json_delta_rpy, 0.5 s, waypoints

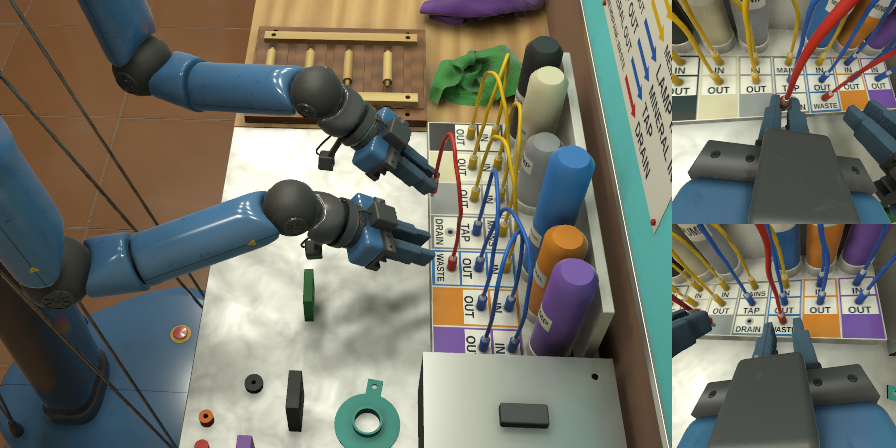R 591 -82 108, 81 16 -57, 20 -98 0, 24. L 599 36 121, 75 -16 -64, -20 -98 0, 12. Base. Camera 528 -812 1111, -5 61 -79, 100 6 -2

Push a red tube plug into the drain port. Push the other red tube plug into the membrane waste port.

{"right": {"position": {"x": -6.9, "y": -21.4, "z": 22.2}, "rotation": {"roll": -1.2, "pitch": 5.6, "yaw": 0.5}}, "left": {"position": {"x": 15.6, "y": -28.9, "z": -26.5}, "grip": 0.00}, "base": {"forward": -0.1, "left": 0.3, "turn_left": 0.0}}
